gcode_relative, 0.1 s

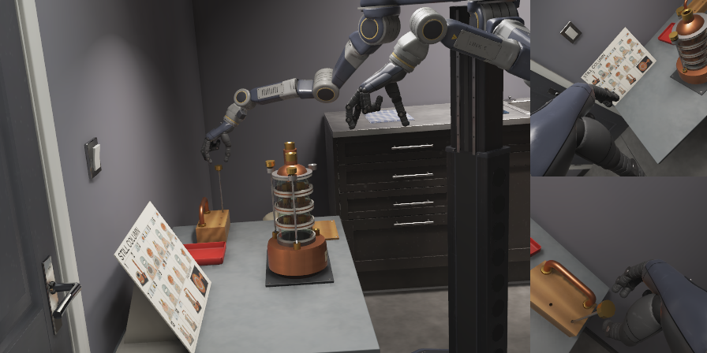R 416 -715 252, 3 -1 -100, 90 -43 3, 42, tips 15 18 124, 24 75 126, 6 75 125, -10 40 66, -21 39 59. L 514 228 491, 0 0 -100, -64 77 0, 96, tips 15 12 123, 24 -106 124, 6 -106 125, -10 -41 66, -21 -39 60. Base. Camera 1533 1309 753, -53 -81 -24, -83 56 -8

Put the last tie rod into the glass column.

G4 P0
